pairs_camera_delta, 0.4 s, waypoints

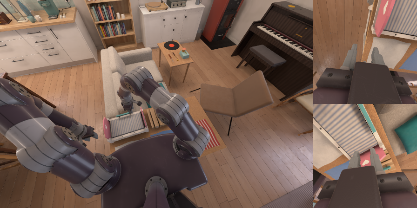R -196 47 834, -1 52 85, 7 -85 52, 28. L -416 220 699, 1 53 85, 95 -26 15, 39. Base. Camera 947, 0 -52 -85

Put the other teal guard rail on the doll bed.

R: position x=+118 y=-15 z=+7 rotation rx=-0.5 ry=+15.0 rz=+24.1 | L: position x=+0 y=+0 z=+0 rotation rx=+0.0 ry=-0.1 rz=+0.0 | base forward=+0 left=+0 turn_left=+0.0
